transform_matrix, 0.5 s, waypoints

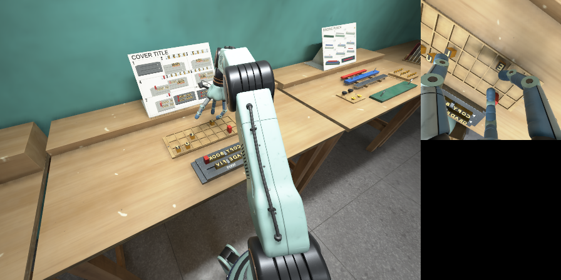R 449 -404 87, 8 18 -98, -36 -91 -19, 75, tips 0 -87 145, 21 12 147, -22 12 146. Base. Camera 28 145 577, 45 -57 -69, -78 -62 0
matrix: 0.931 -0.356 0.077 0.449 -0.365 -0.914 0.178 -0.404 0.007 -0.194 -0.981 0.087; gripper: 0.075; thumb: 0.000 -0.087 0.145; index: 0.021 0.012 0.147; middle: -0.022 0.012 0.146
base: 0.000 0.000 0.000

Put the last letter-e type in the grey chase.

matrix: 0.930 -0.357 0.085 0.465 -0.366 -0.914 0.174 -0.415 0.015 -0.193 -0.981 0.058; thumb: 0.000 -0.088 0.145; middle: -0.022 0.013 0.147
